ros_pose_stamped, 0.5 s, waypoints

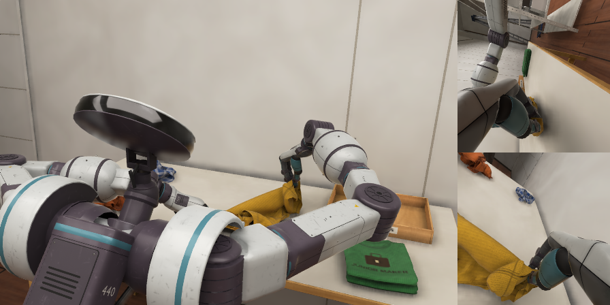R 962 -138 917, 13 -7 -99, 49 87 0, 0, tips 21 46 154, 30 66 155, 6 63 156. L 621 75 856, 72 -5 -69, -3 99 -10, 0, tips 21 -44 154, 29 -64 155, 5 -63 154. Base. Camera -501 -500 1487, 88 38 -30, 40 -91 3
right_pose: {position: {x: 0.9616, y: -0.1381, z: 0.9169}, orientation: {x: 0.251, y: 0.965, z: -0.017, w: 0.074}}
right_gripper: {position: 0.0000}
right_thumb: {thumb_x: 0.0210, thumb_y: 0.0462, thumb_z: 0.1540}
right_index: {index_x: 0.0303, index_y: 0.0656, index_z: 0.1548}
right_middle: {middle_x: 0.0055, middle_y: 0.0627, middle_z: 0.1556}
left_pose: {position: {x: 0.6208, y: 0.0753, z: 0.8562}, orientation: {x: -0.034, y: 0.920, z: -0.040, w: 0.389}}
left_gripper: {position: 0.0000}
left_thumb: {thumb_x: 0.0208, thumb_y: -0.0440, thumb_z: 0.1544}
left_index: {index_x: 0.0292, index_y: -0.0642, index_z: 0.1553}
left_middle: {middle_x: 0.0053, middle_y: -0.0628, middle_z: 0.1544}
base: {forward: 0.0000, left: 0.0000, turn_left: 0.000}

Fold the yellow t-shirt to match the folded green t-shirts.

right_pose: {position: {x: 0.9699, y: -0.1418, z: 0.9080}, orientation: {x: 0.257, y: 0.963, z: -0.020, w: 0.078}}
right_thumb: {thumb_x: 0.0230, thumb_y: 0.0675, thumb_z: 0.1465}
right_index: {index_x: 0.0293, index_y: 0.0528, index_z: 0.1495}
right_middle: {middle_x: 0.0064, middle_y: 0.0543, middle_z: 0.1514}
left_pose: {position: {x: 0.6195, y: 0.0756, z: 0.8560}, orientation: {x: -0.034, y: 0.920, z: -0.039, w: 0.388}}
left_thumb: {thumb_x: 0.0230, thumb_y: -0.0674, thumb_z: 0.1465}
left_index: {index_x: 0.0287, index_y: -0.0473, index_z: 0.1491}
left_middle: {middle_x: 0.0063, middle_y: -0.0568, middle_z: 0.1518}
base: {forward: 0.0001, left: 0.0000, turn_left: 0.000}
